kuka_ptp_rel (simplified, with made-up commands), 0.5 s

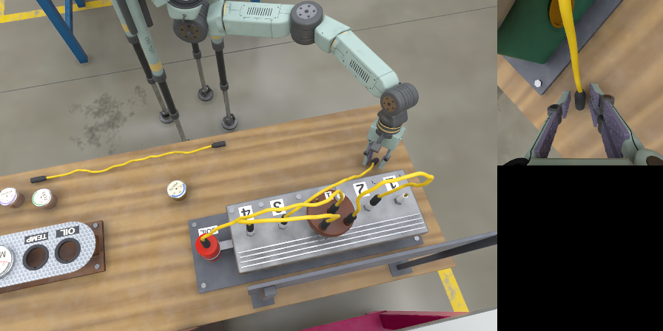R joints -50 97 90 53 77 80 68, 904 227 31, 25 -14 -96, -92 -34 -19, 32. Torso joints 567. Base. Camera 1036 -333 1022, -32 21 -92, 57 82 -1

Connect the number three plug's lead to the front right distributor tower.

PTP_REL {A1 0.12, A2 -0.05, A3 0.05, A4 -0.13, A5 0.02, A6 0.00, A7 0.02}
GRIP(0.1)
